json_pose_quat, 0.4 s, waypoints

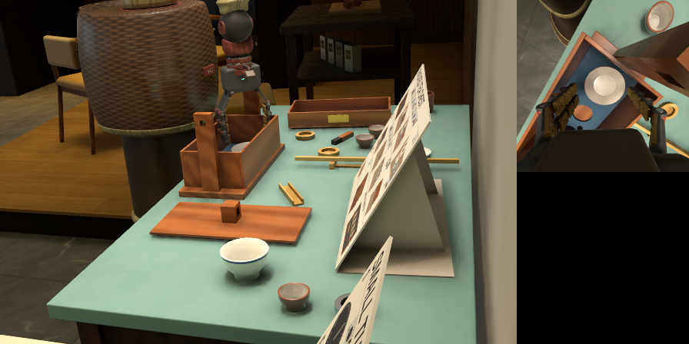R 377 -144 852, 0 1 -100, 69 72 0, 103. Base. Camera 1074 -1478 1313, -42 84 -35, 90 42 -9
{"arm": {"position": [0.377, -0.144, 0.852], "rotation": [0.003, -0.372, -0.928, -0.004], "gripper": 0.103}, "base": [0.000, 0.000, 0.000]}

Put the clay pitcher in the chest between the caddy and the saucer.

{"arm": {"position": [0.383, -0.134, 1.015], "rotation": [0.002, -0.390, -0.921, -0.004]}}
